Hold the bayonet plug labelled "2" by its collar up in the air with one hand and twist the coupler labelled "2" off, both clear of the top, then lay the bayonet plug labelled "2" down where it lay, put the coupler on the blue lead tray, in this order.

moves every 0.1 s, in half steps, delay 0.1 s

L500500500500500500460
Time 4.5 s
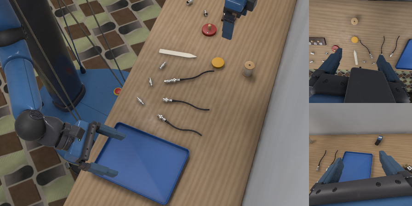C559 R461725344584553485485497401094e382698426 L544710437500600500448500414094e484676484

R501498506498498500500 L490508500500498498460
R504498518492494502500 L475522498499494494460
R507498529488490501500 L456540498498490490500
R509498539484488502500 L442554497497486486500
R511500545482486502500 L434562497496484484460
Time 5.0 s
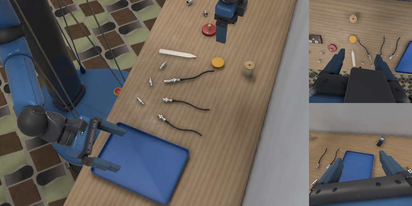C559 R462725349584553487491489401094e381698430 L536719437507600499455502411065e474683488

R513498544480484501500 L434564497496484484469
R513498544480484501500 L436564497496484484500
R513500544480484503500 L437566496496482482500
R512500542480484503500 L439566496495480481500
R512500542480484501500 L439566496495480481500
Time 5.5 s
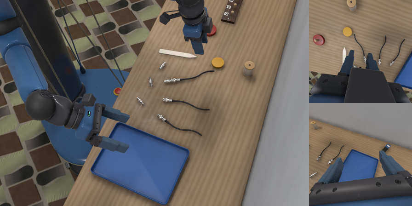C559 R466724361584552489506470405094e376697437 L518737436523597498471505404034e455693498

R512498542480484501500 L439568496493478479500
R512498542480484501500 L442570497493476479500
R512498540480486501500 L446570496494474477500
R512500540482484500500 L452572497494472473500
R510500535484486500500 L463566499494474473500
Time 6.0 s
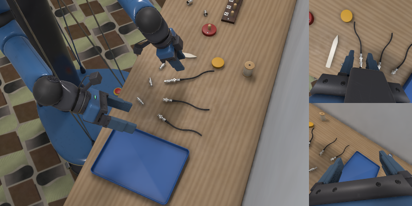C559 R469724373585551491520452415094e371696442 L503756435545589501496503400034e443697507

R508500525488490501500 L477550499494478477500
R506500515492494500500 L489530498495486487500
L498510499497494495500
hold
hold
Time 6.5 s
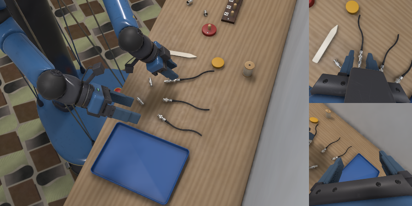C559 R471724377586551492524446419094e369696443 L500763434555583504507500400034e442697506

L502502501500500502493
L508514498
L513524495500498500500
L511532495
L505534497
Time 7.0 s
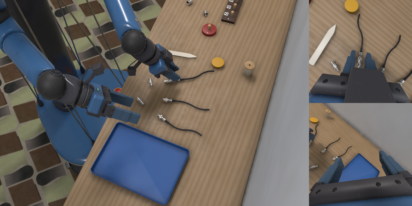C559 R470724377586551492524446419094e369696443 L502768434555584505508500400027e443696503

L502530500
L500522500
L500512500
hold
hold
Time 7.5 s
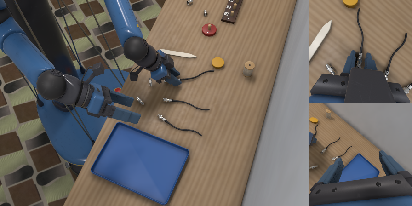C559 R470724377586551492524446419094e369696443 L502773433555584505508500400027e444695501

L499500502500500500473
hold
L500498500
hold
hold
L500500500
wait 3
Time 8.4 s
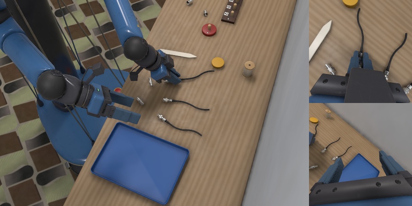C559 R470724376586551492524446419094e369696443 L502773434555584505508500400013e444696501

R505498519488494501460 L500478500497498503500
R512498542475486498460 L500452500494496508500
R517500562462478497460 L500432502485492514500
R519498574454472496500 L501420504476488522500
R520498577450470495460 L501420506470484530500
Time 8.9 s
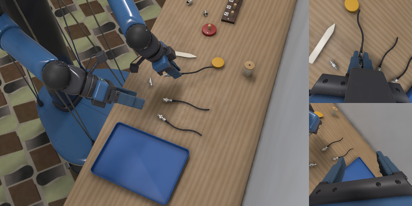C559 R474724389588547492534427441067e362694445 L502760434545589497514490402013e443697507

R520500575449472494460 L503426505467482535500
R520500569450472495469 L505438505466482537500
R520500565450470495500 L505448505464482537500
R519500561450470495500 L508456506464480537500
R518500559450470495500 L506462509464480537500
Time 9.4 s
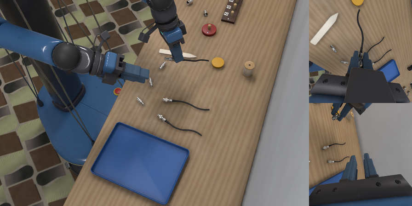C559 R480724407591541495540409493021e352692440 L503743436515595471539468414013e443697513

R520500557450470495500 L506470509463480535500
R519500553450470495500 L506474509463482535500
R517500547452472495500 L506478507464482537500
R515500546452472495500 L506482507466482537500
R514502542450470495500 L506486507472484529500
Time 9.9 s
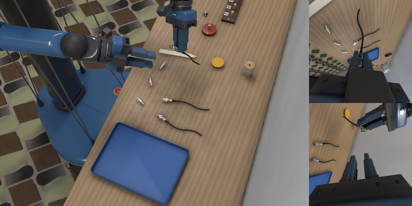C559 R484724422593536503531417547021e352693434 L505736438492580441566460436013e444698516

R515502538450470495500 L503490505480490519500
R515502536450470495500 L500496502488494509500
R514500532450470495500 L500500500497498503500
R511502528450472495500 L500500500
R510502524450472495500
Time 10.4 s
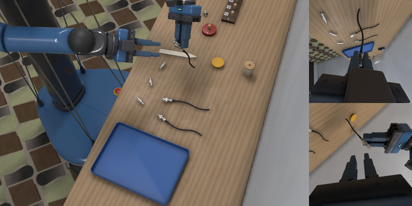C559 R489725431593536512506454589021e355694431 L506735439488573433572460444013e443698517

R511502520448470496500
R512502518448470496500
R510504514450472495500
R509502510452472497500
R508502506460476497500
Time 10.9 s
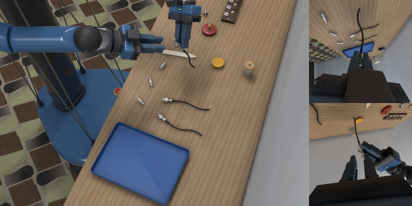C559 R491726435590540518482496598021e359695430 L506735439488573433572460443013e443698517

R505502503471484499500
R502502500485492499500
R500498500496498499500
hold
hold
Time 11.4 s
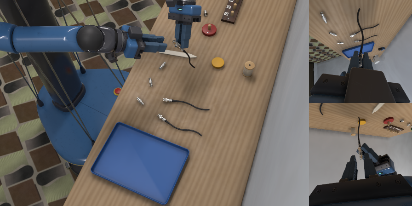C559 R492726435589541520474510596021e360696430 L506735438488573433572460443013e443698517

R513506503
R526514504
R532516507
R530516507
R526512506
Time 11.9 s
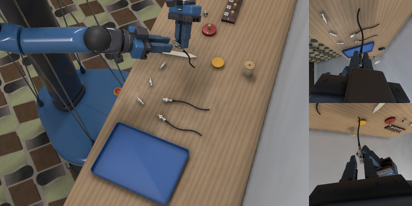C559 R498730437589541520474509596021e367697429 L506735438488573433572460443013e443698517

R519508504500500498500
R509504502
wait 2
R500498500500500500479
hold
R500500500
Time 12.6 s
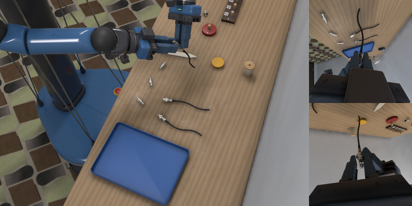C559 R501731437589541520474510596021e369697429 L506735439488573433572460443013e443698517

hold
hold
hold
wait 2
R500502500494492501500
R502502500488484501500
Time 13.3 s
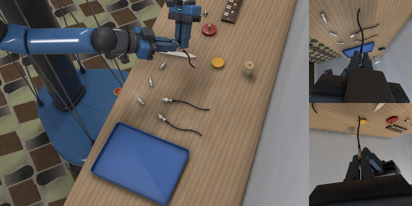C559 R501731437589541520474510596009e370697429 L506735439488574433572460443013e443698517

R501502498485476499500
R501502498483470498500
R501500498481468498500
R501500498479470499500
R501500498479470499500
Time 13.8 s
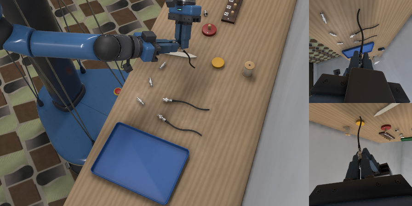C559 R501731437582544536451525583009e375698430 L506735438489573433573460444013e443698517

R502500500481470498500
R502500500481470498500
R501498498479468499500
R501498498479468499500
R501500498481470498500
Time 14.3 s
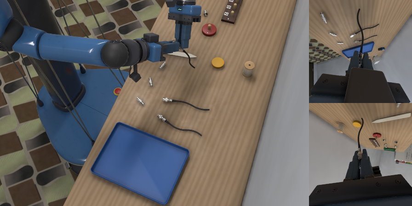C559 R501730437570551550429539559009e384698428 L506735438488573433573460444013e443698517

R501500498481470498500
R501498498481470498500
R502498500481470498500
R502498500481470498500
R501498498481470498500
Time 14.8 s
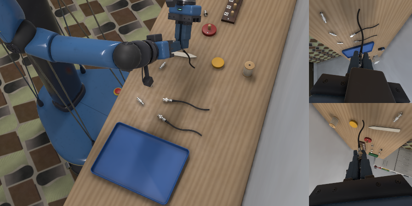C559 R502730436555559559417548528009e394697424 L506735438488573433573460444013e443698517

R501498498481470498500
R502498500481470498500
R502498500481470498500
R502498500481470496500
R500498500481468496500
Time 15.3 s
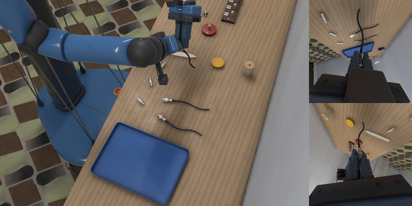C559 R502730436538570561415552494009e404695422 L506735438488573433573460444013e443698517

R500496500481470498500
R502496500481472498500
R500496498487482499500
R498494499
R493488497
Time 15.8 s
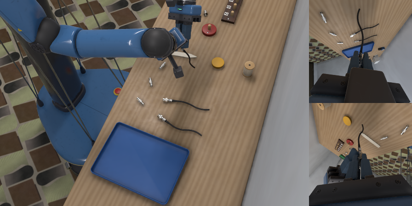C559 R502729436525578558420550467009e410693421 L506735438488573433572460444013e443698517

R491484498502504500500
R494490499
hold
R500500500502500501500
hold
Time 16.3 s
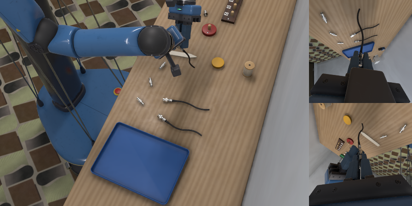C559 R501727436526577558420550469009e409693421 L506735439488573433572460443013e443698517

hold
R488488495
R478480487496500499500
R472484470476500493500
R470494452458500487500
